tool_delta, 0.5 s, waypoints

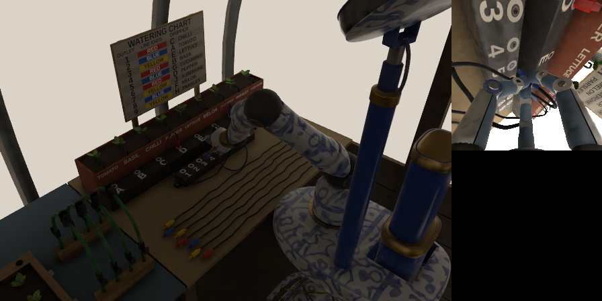R -56 952 1266, -32 63 71, -19 -77 61, 1, tips 0 -3 144, 11 3 146, -10 4 147. Base. Camera 1037, -1 62 79, 100 1 0

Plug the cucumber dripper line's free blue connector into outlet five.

R499495506500498500505t500510494i478490485m522490485 B500500500
